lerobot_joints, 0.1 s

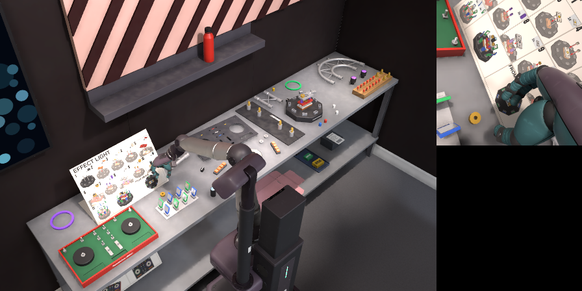R joints 10 16 16 95 26 42 -53, 557 113 143, 0 -1 -100, 74 67 0, 37, tips 15 21 124, 24 73 126, 6 73 126, -10 41 66, -21 39 59. Torso joints 443. Base. Camera -691 808 1588, 57 -48 -67, -65 -76 -1
{"j1.pos": 9.8, "j2.pos": 16.3, "j3.pos": 16.3, "j4.pos": 95.0, "j5.pos": 25.6, "j6.pos": 41.8, "j7.pos": -52.7, "grip.pos": 39, "thumb_x.pos": 14.6, "thumb_y.pos": 20.9, "thumb_z.pos": 124.5, "index_x.pos": 23.9, "index_y.pos": 72.7, "index_z.pos": 125.6, "middle_x.pos": 6.3, "middle_y.pos": 73.1, "middle_z.pos": 125.7, "ring_x.pos": -9.7, "ring_y.pos": 40.5, "ring_z.pos": 65.6, "little_x.pos": -20.9, "little_y.pos": 39.3, "little_z.pos": 59.4, "t1.pos": 443.4, "forward.pos": 0.0, "left.pos": 0.0, "turn_left.pos": 0.0}

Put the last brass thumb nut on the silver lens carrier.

{"j1.pos": 16.3, "j2.pos": 24.4, "j3.pos": 22.4, "j4.pos": 88.8, "j5.pos": 30.1, "j6.pos": 53.3, "j7.pos": -76.9, "grip.pos": 39, "thumb_x.pos": 14.5, "thumb_y.pos": 20.3, "thumb_z.pos": 124.6, "index_x.pos": 24.2, "index_y.pos": 72.7, "index_z.pos": 125.1, "middle_x.pos": 6.1, "middle_y.pos": 73.8, "middle_z.pos": 125.4, "ring_x.pos": -9.8, "ring_y.pos": 40.6, "ring_z.pos": 65.5, "little_x.pos": -21.4, "little_y.pos": 39.2, "little_z.pos": 58.7, "t1.pos": 443.4, "forward.pos": 0.0, "left.pos": 0.0, "turn_left.pos": 0.0}
